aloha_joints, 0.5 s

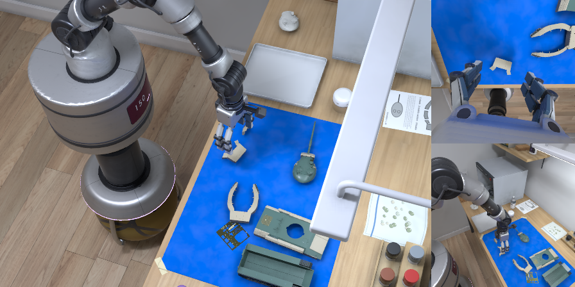R joints 7 41 108 0 31 7, 487 -54 110, 1 0 -100, -24 -97 0, 95. Torso joints 102. Camera 913 -1026 1657, -25 50 -83, 94 34 -8
[0.116, 0.711, 1.889, -0.004, 0.535, 0.125, 0.79, 0.102]

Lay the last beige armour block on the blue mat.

[0.115, 0.634, 1.939, -0.003, 0.567, 0.125, 0.79, 0.102]
